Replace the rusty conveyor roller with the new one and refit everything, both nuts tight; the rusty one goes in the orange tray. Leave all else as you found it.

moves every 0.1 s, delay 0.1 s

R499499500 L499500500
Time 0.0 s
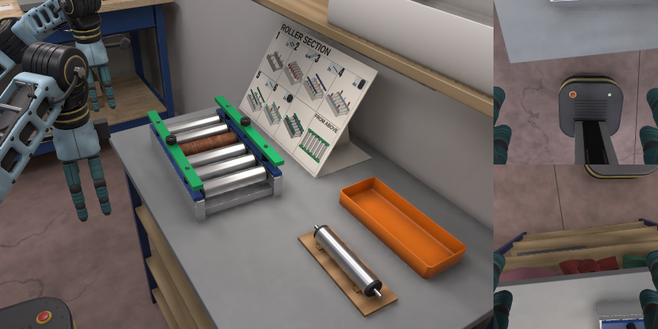C536 R432619395500600500461500592112t519434631i519566631m481566631r481434631e401600335 L411620487500600500539500408112t519566631i519434631m481434631r481566631e351600520

B502500505
B508499517
R499500501 B516497534
B524496550
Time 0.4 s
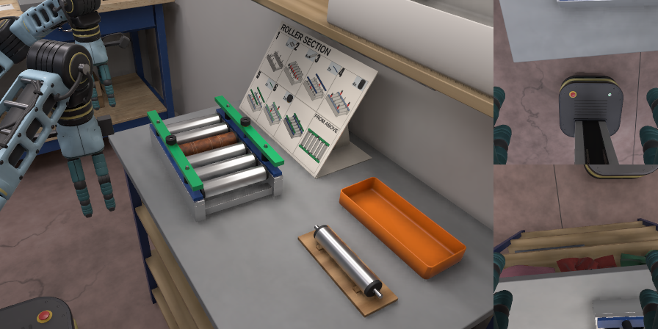C536 R433619397500600500459500591112t519434631i519566631m481566631r481434631e404600337 L410620489500600500541500409112t519566631i519434631m481434631r481566631e350600521

B530495562
B533495570
B534496572
B532496568
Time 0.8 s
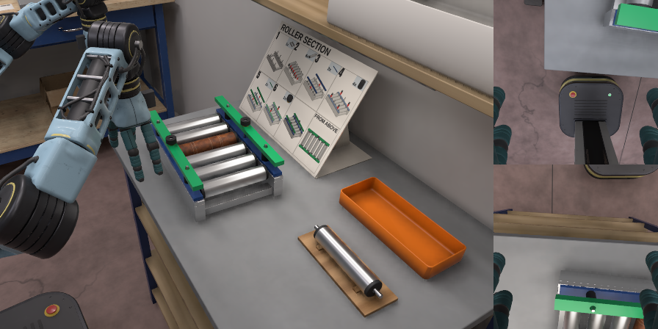C536 R448619424500600500442500582112t519434631i519566631m481566631r481434631e427600356 L409621510499600500558500418112t519566631i519434631m481434631r481566631e344600528

B528496560
B522497548
B515498531
B507499514
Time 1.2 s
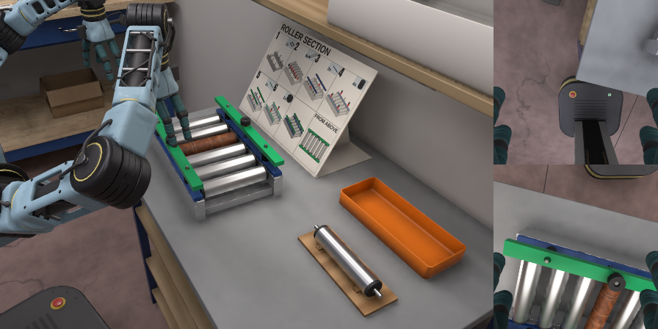C536 R456619449500600500430500571112t519434631i519566631m481566631r481434631e448600379 L403621527500600500570500428112t519566631i519434631m481434631r481566631e336600535

hold
hold
hold
hold
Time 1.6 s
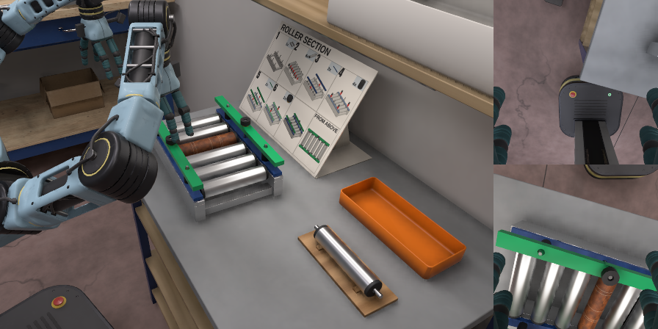C536 R456619450500600500429500571112t519434631i519566631m481566631r481434631e450600383 L402620528500600500571500429112t519566631i519434631m481434631r481566631e334600536

hold
hold
hold
Re501497499 Le499497502
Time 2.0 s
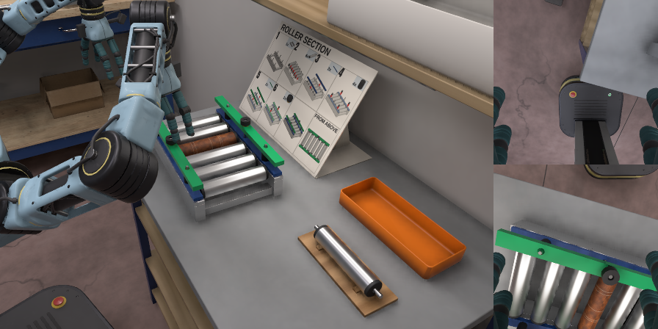C536 R456619450500600500429500571112t519434631i519566631m481566631r481434631e450600383 L402621528500600500571500429112t519566631i519434631m481434631r481566631e335600536

Re502495498 Le498495504
R499500500e503493497 Le498493505
Re503492496 Le497493506
Re503491496 Le497492506
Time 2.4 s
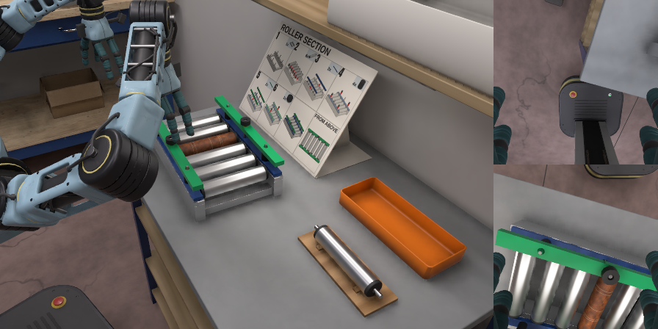C536 R456619451500600500429500571112t519434631i519566631m481566631r481434631e451598383 L402620528500600500571500429112t519566631i519434631m481434631r481566631e334599537

Re503490495 Le497491506
Re503489495 Le496489507
R499500499e503487494 L499501499e496488507
Re503486494 Le496487507
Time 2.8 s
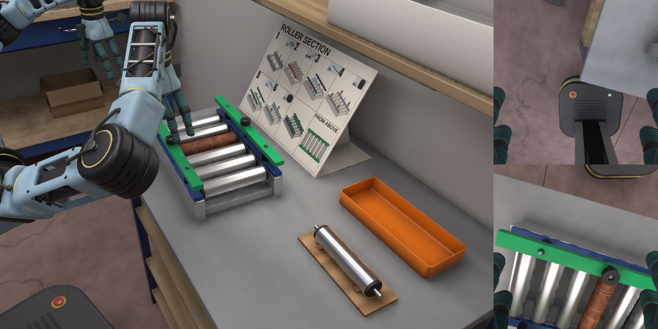C536 R456619450500600500429500571112t519434631i519566631m481566631r481434631e452595381 L402620528500600500571500429112t519566631i519434631m481434631r481566631e333596539

Re503485494 Le496486507
Re504485495 L498500500e496486507
Re504484495 Le496485507
Re504484495 Le496485507
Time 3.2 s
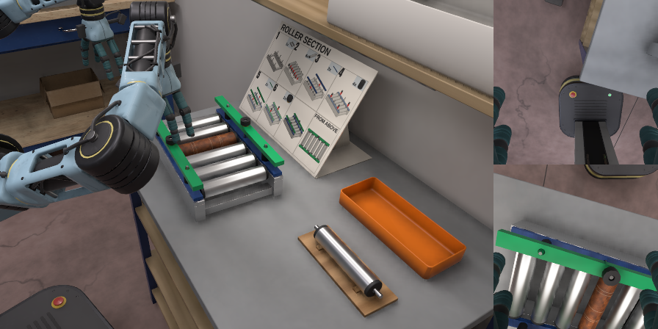C536 R456619450500600500429500571112t519434631i519566631m481566631r481434631e453591379 L402621528500600500571500429112t519566631i519434631m481434631r481566631e331591541

Re503483495 Le497484506
Re503483496 Le497484506
Re503482496 Le498484505
Re503482496 Le498484505
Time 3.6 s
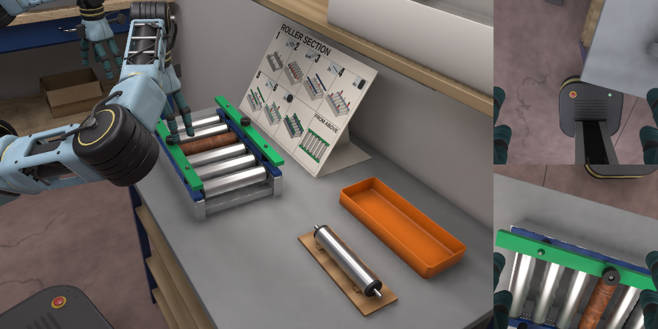C536 R456619450500600500429500571112t519434631i519566631m481566631r481434631e454585377 L402621528500600500571500429112t519566631i519434631m481434631r481566631e330586543

Re502482496 Le498484505
Re502482497 Le498484504
R498499500e502482498 L499499500e499485504
Re502482498 Le499485504
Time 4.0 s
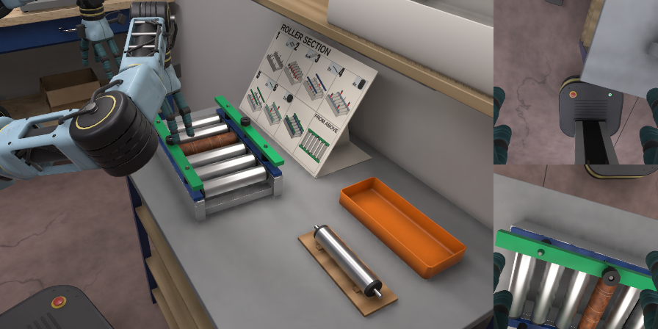C536 R456619450500600500429500571112t519434631i519566631m481566631r481434631e454580375 L402621528500600500571500429112t519566631i519434631m481434631r481566631e329581545

Re502482498 Le499484504
Re502481498 Le499484503
Re502481498 Le499484503
Re502481499 Le499484503
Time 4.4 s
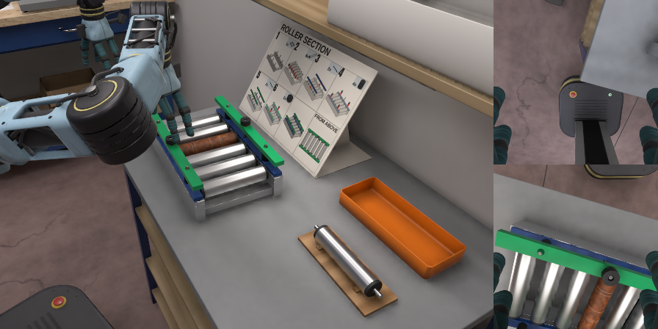C536 R456619450500600500429500571112t519434631i519566631m481566631r481434631e455574375 L402621528500600500571500429112t519566631i519434631m481434631r481566631e329575546

R499498499e502483499 Le500485503
Re502485500 Le500487502
hold
Re501490501 Le500493501
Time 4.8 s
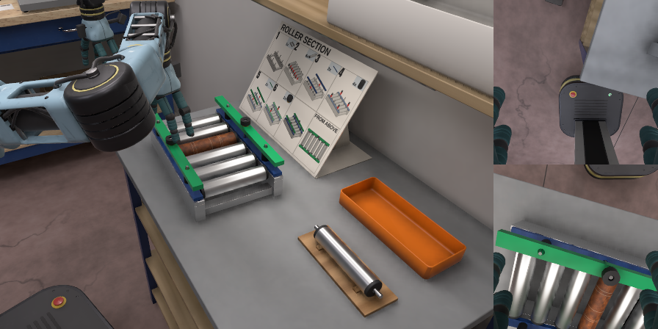C536 R456619450500600500429500571112t519434631i519566631m481566631r481434631e455568374 L402621528500600500571500429112t519566631i519434631m481434631r481566631e328570547

L499498500
R499498500
Re501495501 Le500497500
L498499499
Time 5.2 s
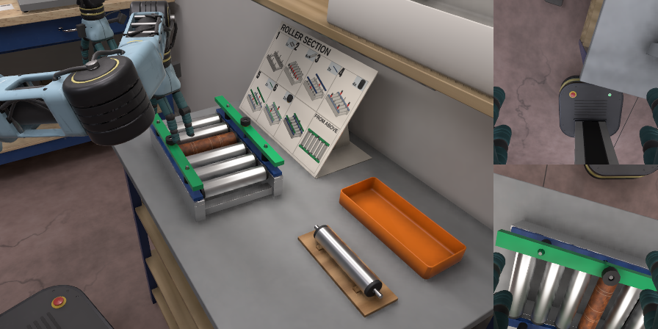C536 R456619450500600500429500571112t519434631i519566631m481566631r481434631e456566374 L402621528500600500571500429112t519566631i519434631m481434631r481566631e328568547

hold
hold
L499499500
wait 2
R498500501500510500500t500511500i500490500m500490500r500510500 L486500502
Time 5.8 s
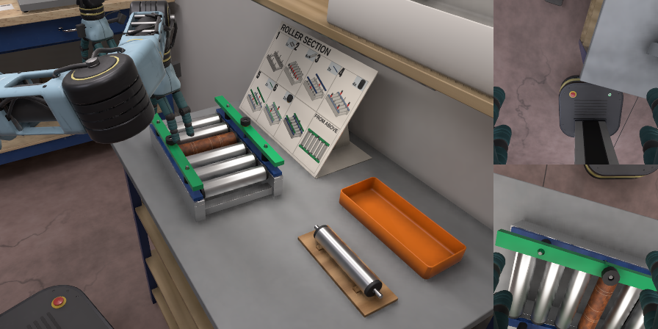C536 R456619450500600500429500571112t519434631i519566631m481566631r481434631e456565374 L402621528500600500571500429112t519566631i519434631m481434631r481566631e328568548

R498501503500521500500t500512500i500488500m500488500r500512500 L471500504
R497502505500533500500t500511500i500489500m500489500r500511500 L453501508
R497503507500541500500t500511499i500490499m500490499r500510499 L441502510
R497504508500546500500t500511500i500489500m500489500r500511500 L434502511
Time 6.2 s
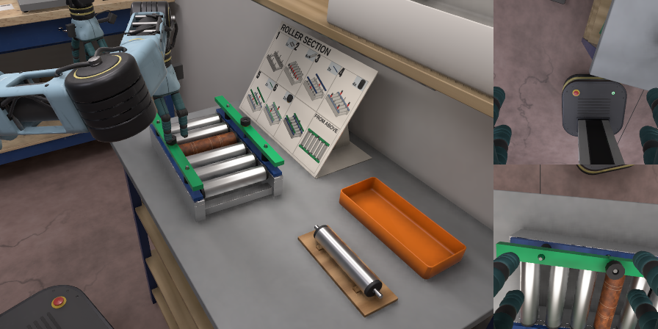C536 R456620451500600500443500582093t519446631i519555632m481555632r481445632e456565375 L396621529500600500571500429112t519566631i519434631m481434631r481566631e321568549

R497504508500548499500t500511500i500489500m500489500r500511500e502494510 L432503511
R497504508500548499500t500512500i500489500m500489500r500511500e501492510 L431503511
R498504507500548500500t500511500i500489500m500489500r500511500e501492509 L431503511
R498504507500548500500t500512500i500489500m500489500r500511500e501494509 L431502511
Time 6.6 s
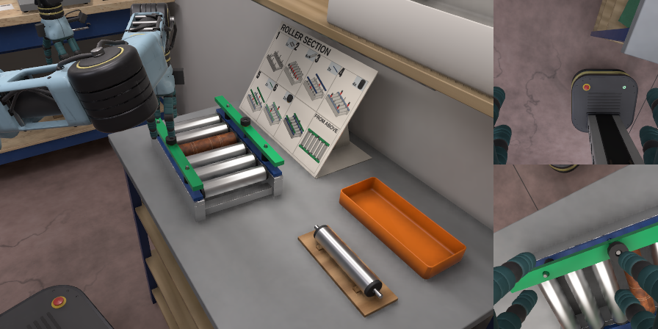C536 R455621454500600500492500600067t519460631i519543631m481543631r481457631e457563377 L375622533501600500571499429112t519566631i519434631m481434631r481566631e299571550

R498504507500549500500t500505500i500489500m500489500r500511500e502496509 L433502510
R498505507500549499500t500505500i500495500m500495500r500505500e501494509 L442502509
R498505507501549499500t500504500i500495500m500495500r500505500 L455502507
R498505507501548500500t500505499i500493499m500493499r500507499 L472501504
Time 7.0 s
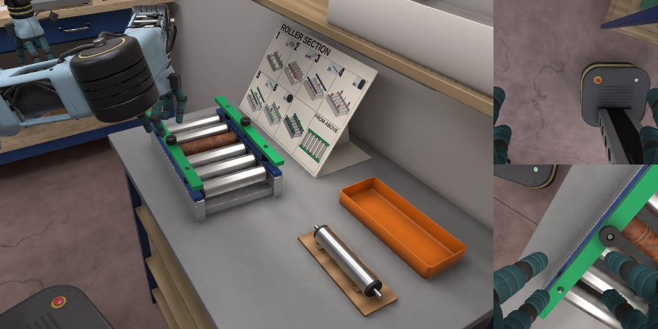C536 R454623457500600499551501586045t519470631i519531631m481531631r481469631e457562380 L351623537501600500571499429112t519566631i519434631m481434631r481566631e277576543

R499504507501548500500t500515495i500477493m500477493r500523493
R499505507500549500500t500505499i500492498m500492498r500508498 L495500500
R498505507500549500500t500496501i500504501m500504501r500496501e501494510
R498505507500549500500e500493510
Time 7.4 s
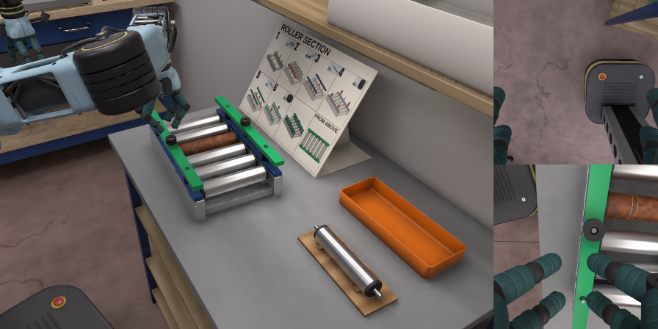C536 R454625459500600500588500547021t519480629i519518628m481518628r481482628e457560383 L347623538500600500571500429112t519566631i519434631m481434631r481566631e271578539

R497504507500548500500
R498504507500548499500
R498504507500548499500
R498504507501549499500e503504508
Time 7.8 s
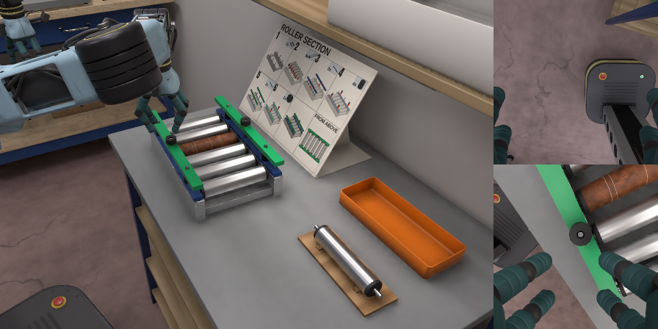C536 R454626462500600499600500494037t519473631i519527631m481527631r481473631e457558386 L346623538500600500571500429112t519566631i519434631m481434631r481566631e271578539

R498504506501547500500e503505507
R498504505501541500500e502502507
R499503504500533500500
R499502502500521500500
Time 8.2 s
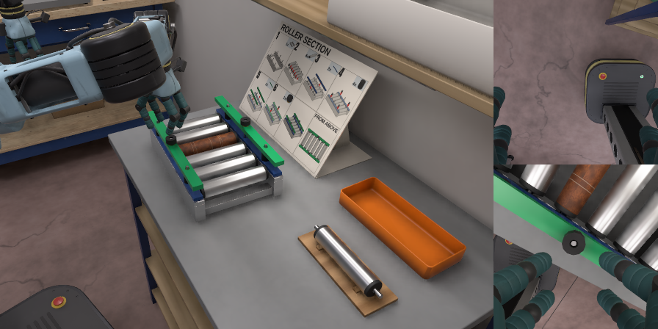C536 R453628464500600500584500446038t519473631i519527631m481527631r481473631e458559389 L346623538500600500571500429112t519566631i519434631m481434631r481566631e271578539

R499500501
hold
hold
hold
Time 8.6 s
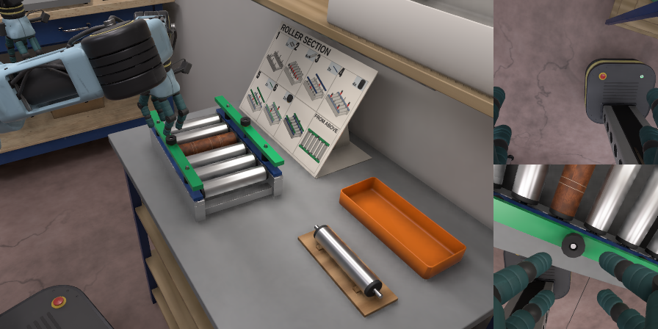C536 R453628465500600500576500435038t519473631i519527631m481527631r481473631e458559390 L346623538500600500571500429112t519566631i519434631m481434631r481566631e271578539

hold
hold
L499499499
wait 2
R497506499500510500500 L499499499
R495514500500518500500
R494522500500522500500
R494525500501519500500
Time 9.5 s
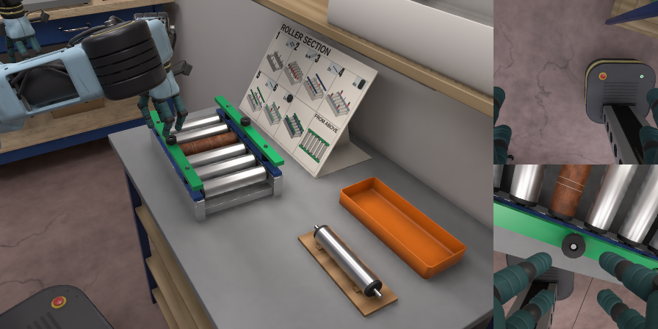C536 R453630465500600500571500430038t519473631i519527631m481527631r481473631e458559390 L346623538500600500571500429112t519566631i519434631m481434631r481566631e270578539

R496526500501512500500
R498525499
R499518499
hold
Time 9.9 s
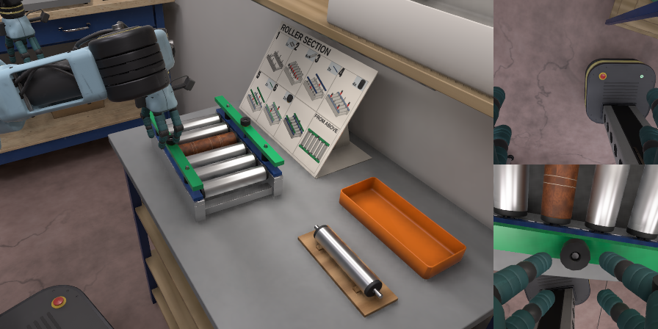C536 R451638465500600500558500419038t519473631i519527631m481527631r481473631e459561392 L346623538500600500571500429112t519566631i519434631m481434631r481566631e270578539

hold
hold
hold
Rt500511500i500488500m500488500r500512500
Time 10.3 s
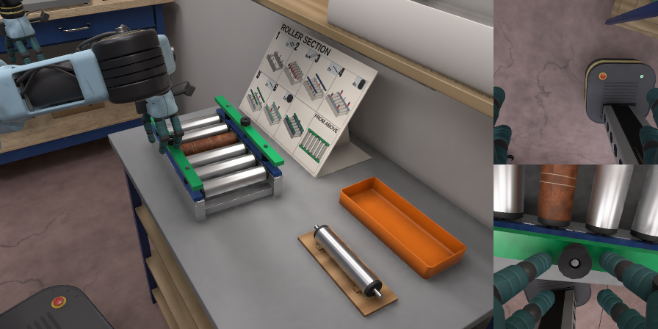C536 R451641465500600500558500418038t519473631i519527631m481527631r481473631e460562393 L346623538500600500571500429112t519566631i519434631m481434631r481566631e270578539

hold
Ri500492500m500492500r500508500
Rt500505498i500491497m500492497r500508497
Rt500514494i500478490m500480491r500520491
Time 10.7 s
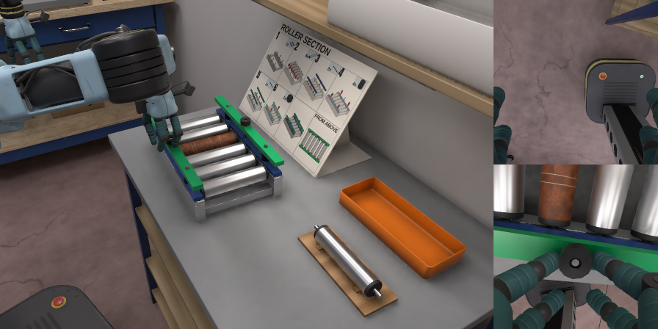C536 R451641465500600500558501418023t519481631i519519632m481517631r481483631e460562393 L346623538500600500571500429112t519566631i519434631m481434631r481566631e270578539

Rt500522489i500466480m500470482r500530482
R501499497500487500500t500522489i500466480m500474484r500526484
R504499495500463499500t500525488i500464479m500478486r500522486
R507498493500441499500i500464479
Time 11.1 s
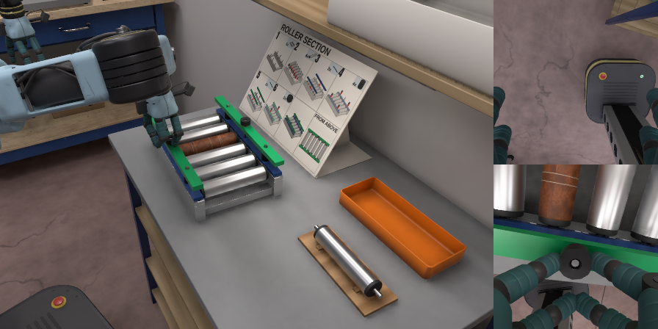C536 R451641465500600500563500422019t519482630i519517631m481505626r481495626e460562392 L346623538500600500571500429112t519566631i519434631m481434631r481566631e270578539

R510498493500427499500
R512498495500422500500
R513498498500420500500
R512499501500420500500
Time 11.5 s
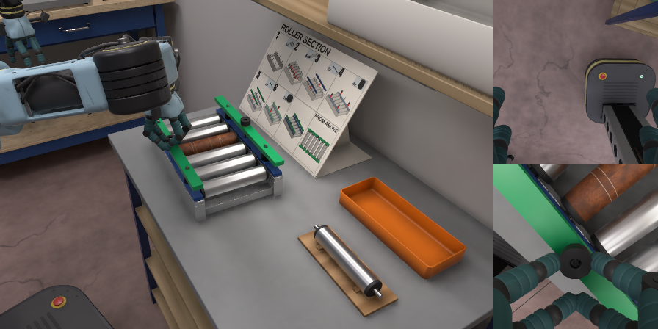C536 R455641463500600500600500490019t519483630i519517631m481505626r481495626e460565390 L346623538500600500571500429112t519566631i519434631m481434631r481566631e270578538

R512499503501420500500e501504503
R510499506501420500500e501502506
R508498508500420500500e501500509
R506498510500420500500e501499511
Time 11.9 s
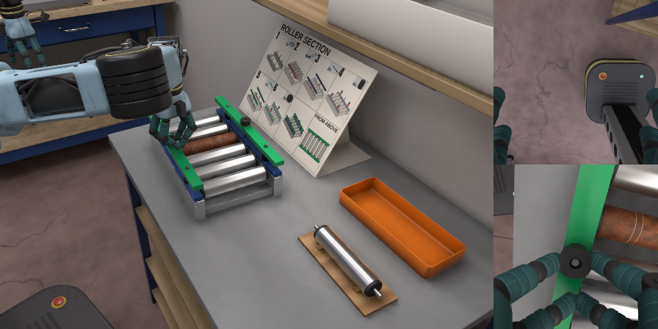C536 R458641465500600500570500572018t519483630i519517631m481505626r481495626e460567390 L346623538500600500571500429112t519566631i519434631m481434631r481566631e270578539

R503499511500420500500e501500512
R501499512501420500500e501500512
R498499511501420500500
R495498511500420500500
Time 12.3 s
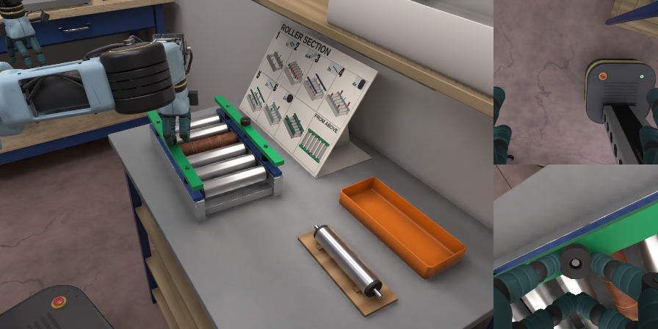C536 R460641469500600500488500599018t519483630i519517631m481505626r481495626e461567394 L346623538500600500571500429112t519566631i519434631m481434631r481566631e270578539

R492498509500420499500
R490499508500420499500e501502509
R488498505501420500500e500499507
R487499503500421500500 L499499498
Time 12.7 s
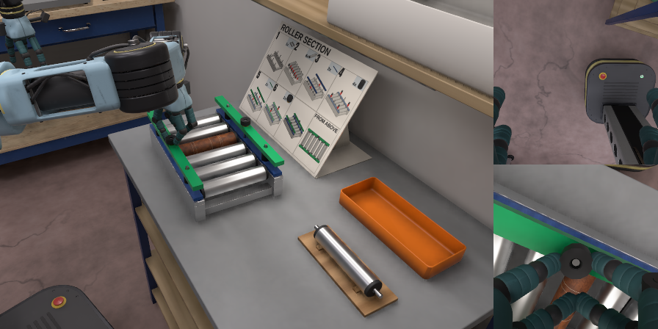C536 R458641472500600500415500552018t519483630i519518631m481505626r481495626e461568397 L346623538500600500571500429112t519566631i519434631m481434631r481566631e270578538

R487499500500421500500
R487499497500420500500e500501501
R487499494500420500500
R489499491500420500500
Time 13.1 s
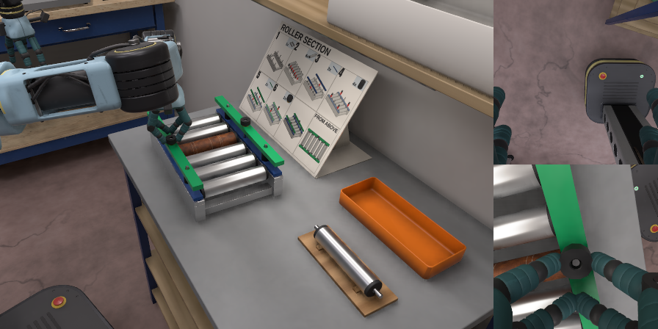C536 R454641473500600500403500477018t518483630i519518631m481505626r481495626e461569398 L346623538500600500571500429112t519566631i519434631m481434631r481566631e270578538

R491499489500420500500
R494499490500434500500e500502493
R496499492500457500500
hold
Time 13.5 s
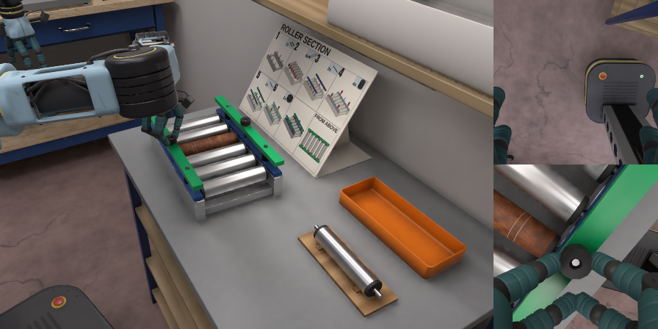C536 R451641470500600500462500408018t518483630i519518631m481505626r481495626e461570396 L346623538500600500571500429112t519566631i519434631m481434631r481566631e270578538

hold
hold
hold
R500499499500503500500t500518492i500471485m500483490r500517490
R500499500500508500500t500506498i500489496m500494497r500506497
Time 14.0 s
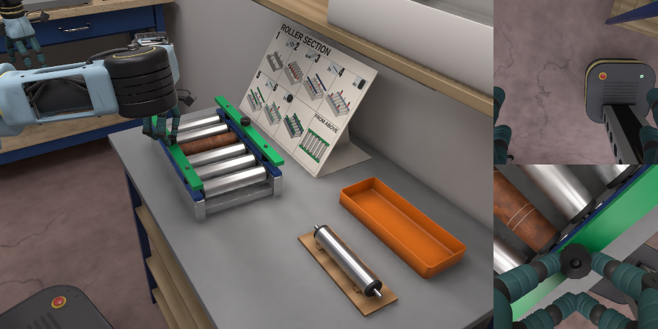C536 R450641470500600500472500404018t518483630i519517631m481505626r481495626e461569395 L346623538500600500571500429112t519566631i519434631m481434631r481566631e270578539

R502499503500529500500t500499500i500501500m500501500r500499500
R504499506500551499500t500497500i500503500m500503500r500497500
R507499508500569499500t500496500i500505500m500505500r500495500e500497509
R509499507500576500500t500493500i500507500m500513502r500487502e500497507
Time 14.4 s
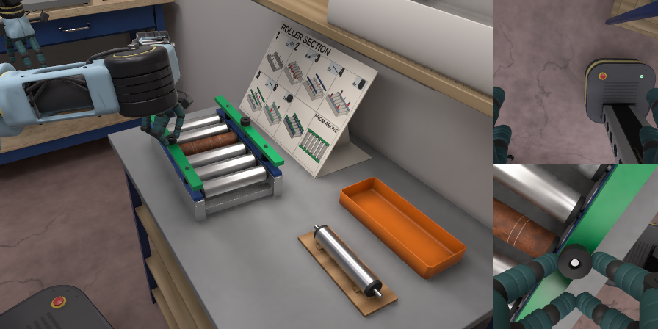C536 R451640471500600500441500419025t518479630i519520631m481508627r481492627e461570396 L346623538500600500571500429112t519566631i519434631m481434631r481566631e270578539

R511499505501579500500t500492501i500506500m500514504r500486504e499494507
R512500502500579500500t500497501i500503500m500512504r500488504
R512500499500579500500t500501500m500508502r500492502
R512500497500579500500t500502500m500505501r500495501
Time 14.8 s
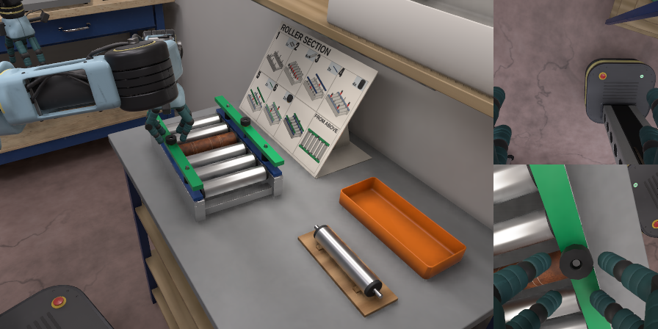C536 R455640473500600500400500494037t518473631i519526631m481521630r481479630e461568398 L346623538500600500571500429112t519566631i519434631m481434631r481566631e270578539

R511499495500579500500e500499495
R510499492500579500500e499496494
R508499490500579500500e499496492
R506500488500579500500e499497490
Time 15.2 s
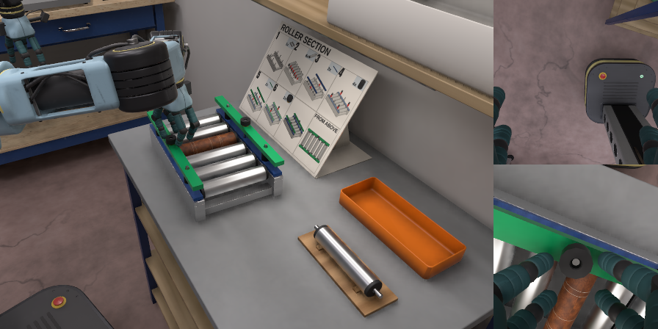C536 R458640472500600500425500566035t518474631i519526631m481525631r481475631e461568397 L346623538500600500571500429112t519566631i519434631m481434631r481566631e270578538

R503499487500579500500e499498489
R500500486500579500500e499499489
R498500486500579500500e498497489
R495499487500579500500
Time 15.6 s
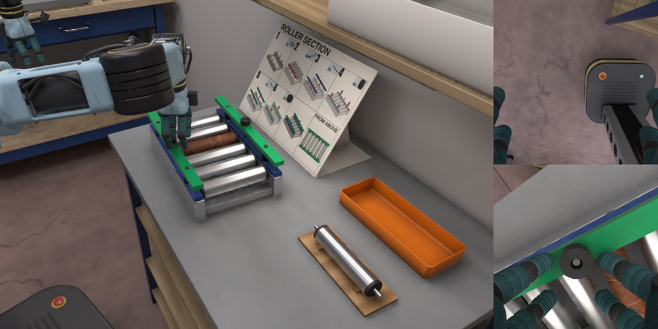C536 R460640467500600500514500599035t518474631i519526631m481525631r481475631e461567393 L346623538500600500571500429112t519566631i519434631m481434631r481566631e270578538

R493500489500579500500
R490499491500579500500
R489500493500579500500e499497496
R487500495500580500500e499495500
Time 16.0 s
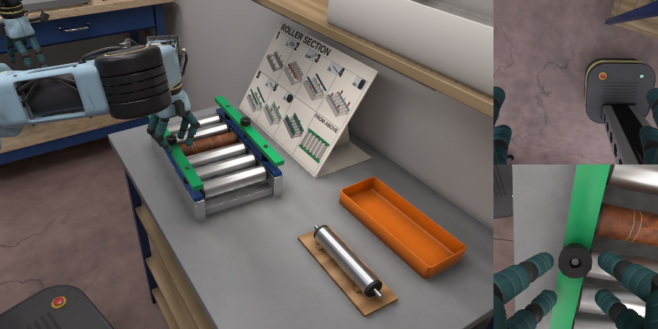C536 R458640464500600500580500561035t518474631i519526631m481525631r481475631e460567390 L346623538500600500571500429112t519566631i519434631m481434631r481566631e270578539

R487499498500580500500e499493503
R487499501500579501500e500495504
R488499503500579501500e500496507
R489500505500575500500e500495510
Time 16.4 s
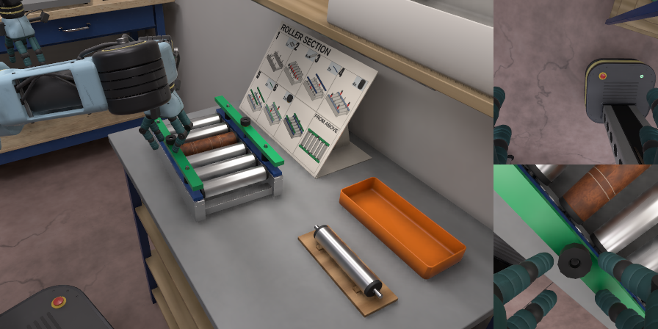C536 R454640464500600500594500465035t518474631i519526631m481525631r481475631e460565390 L346623538500600500571500429112t519566631i519434631m481434631r481566631e270578539

R492500505500555500500
hold
hold
hold
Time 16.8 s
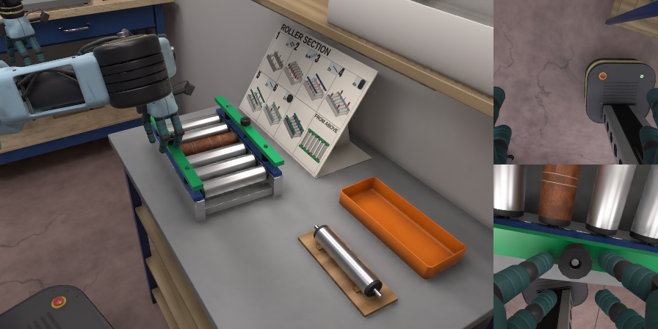C536 R451640465500600500559500419035t518474631i519526631m481525631r481475631e460564392 L346623538500600500571500429112t519566631i519434631m481434631r481566631e270578539

hold
hold
Rt500512500i500488500m500489500r500511500
Rt500505499i500493499m500493499r500507499
Rt500503500i500497500m500497500r500503500
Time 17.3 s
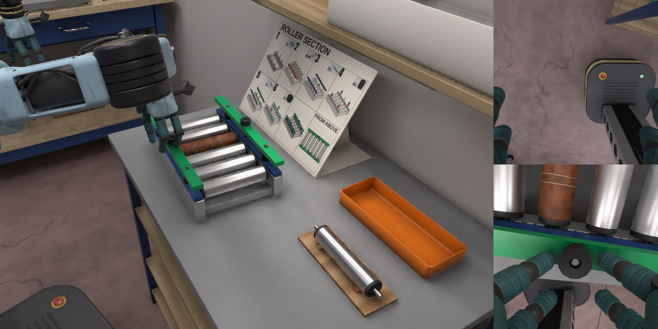C536 R451640465500600500559500419031t518477631i519524631m481523631r481477631e460564392 L346623538500600500571500429112t519566631i519434631m481434631r481566631e270578539

Ri500500499m500496500r500504500
R501499497500487500500i500500501
R504499494500463500500
R507499493500441500500t500506498i500492498m500493498r500507498
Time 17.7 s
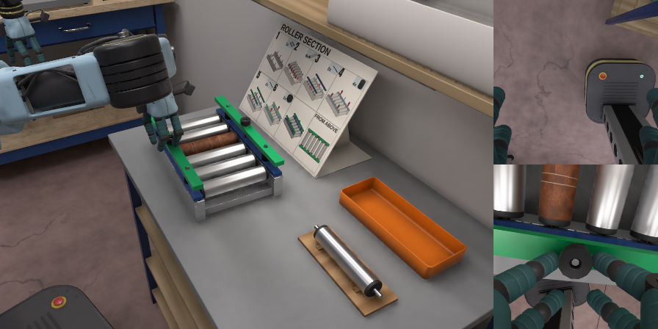C536 R451640465500600500559500419025t518479631i519520631m481517631r481483631e460564392 L346623538500600500571500429112t519566631i519434631m481434631r481566631e270578539

R510500493500427500500t500513495i500480492m500484493r500516493e500504493
R512500495501422500500t500519492i500471486m500476487r500524487e500503495
R513500498501420500500e500502497
R512499501501420500500t500519492i500472486m500484491r500516491e501504500
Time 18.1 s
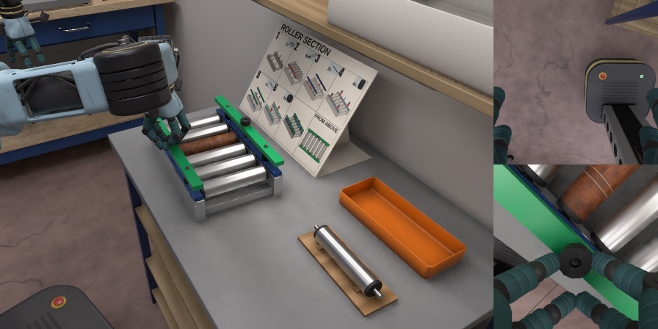C536 R454640463500600500598500480020t518482630i519518631m481506627r481494627e460566390 L346623538500600500571500429112t519566631i519434631m481434631r481566631e270578539

R512499504500420499500t500519493e501502505
R510499506500420499500e501501507
R508499508500420499500
R506499510500420500500
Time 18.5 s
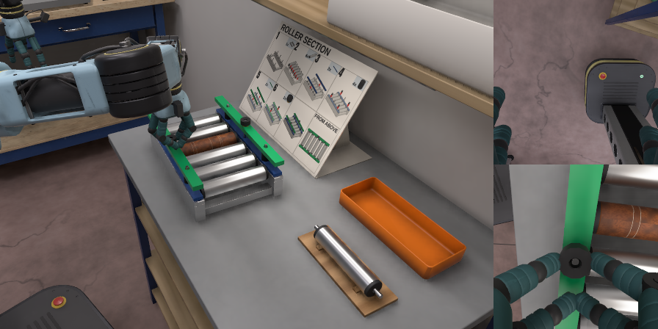C536 R458640464500600500584500555019t519482630i519518631m481505627r481495627e460566390 L346623538500600500571500429112t519566631i519434631m481434631r481566631e270578539

R503499511500420500500
R501499512500420500500e502502513
R498499512501420500500e501500513
R495499511501420500500e501500512
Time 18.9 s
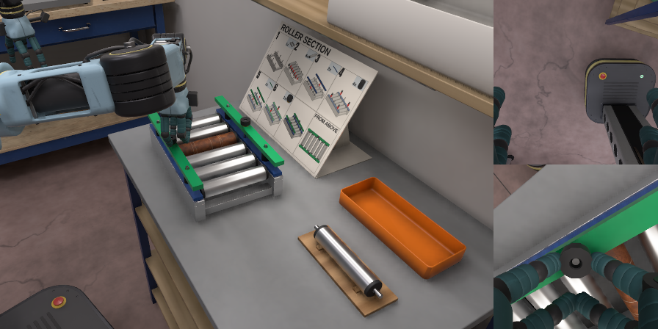C536 R460640468500600500498500600019t519483630i519518631m481505627r481495627e461568394 L346623538500600500571500429112t519566631i519434631m481434631r481566631e270578539

R492499509501420500500e500500511
R490499508500420500500
R488499505500420499500
R487499502500420500500e501503504
